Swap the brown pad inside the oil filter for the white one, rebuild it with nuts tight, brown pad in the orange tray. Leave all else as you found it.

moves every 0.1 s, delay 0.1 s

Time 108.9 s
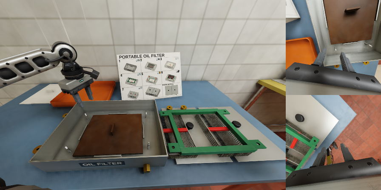C535 R615568275499600500581501441046e627528205 L434572332500600499467499405046e384533283 E519536

B500500425
B500500422
B500500420
B500500419
B500500418
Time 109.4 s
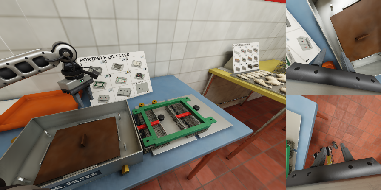C535 R615568274499600501581501441046e627528204 L434572332500600499468499405046e383533283 E519536

B500500417
B500500417
B500500419
B500500421
B500500422
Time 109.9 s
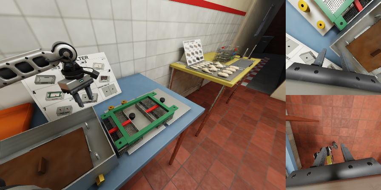C535 R615568274499600501581501441046e627528204 L434572332500600499468499405046e383533283 E519536

B500500424
B500500428
B500500432
B500500436
B500500441
